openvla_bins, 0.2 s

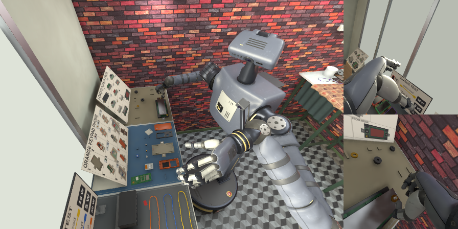R -98 -160 1376, -2 69 72, -63 -57 53, 20, tips 17 23 107, 17 71 108, 6 44 74, -10 39 64, -21 38 58. L 38 116 439, -93 19 33, 23 -41 88, 96, tips 15 12 123, 21 -106 124, 4 -106 125, -13 -107 122, -28 -104 102. Base. Camera 1805, 1 -69 -72

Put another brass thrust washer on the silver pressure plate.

119 119 112 138 109 130 51 128 128 128 128 128 128 128 128 128 128 128 128 128 128 128 128 128 128 128 128 128 255 128 128 128 128 128 128 128 128 128 128 128 128 128 128 128 128 128 128
